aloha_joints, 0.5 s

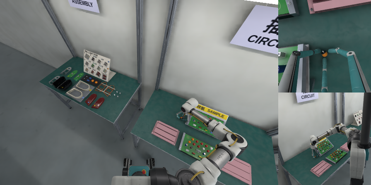R joints 73 65 -93 96 79 -71 10, 549 -440 773, 0 0 -100, 92 40 0, 32, tips 0 -23 199, 19 11 200, -20 11 200. Torso joints 365. Base. Camera 76 -10 1880, 58 1 -81, 0 -100 -1
[1.274, 1.126, -1.626, 1.671, 1.378, -1.239, 0.175, 0.18, 0.000, -0.023, 0.199, 0.019, 0.011, 0.200, -0.020, 0.011, 0.200, 0.365, 0.000, 0.000, 0.000]

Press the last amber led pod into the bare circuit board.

[1.273, 1.127, -1.626, 1.672, 1.377, -1.238, 0.175, 0.06, 0.000, -0.010, 0.197, 0.005, 0.002, 0.197, -0.005, 0.003, 0.197, 0.365, 0.000, 0.000, 0.000]
